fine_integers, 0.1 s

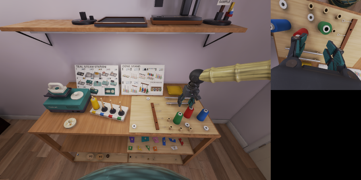R 657 -319 175, -1 1 -100, 4 100 1, 64. Base. Camera 134 5 742, 75 5 -66, 6 -100 0
65703,-31877,17457,-637,-31346,-155,6392,0,0,0

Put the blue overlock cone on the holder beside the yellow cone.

65460,-37171,16810,-501,-31354,-28,6393,-2,4,-1
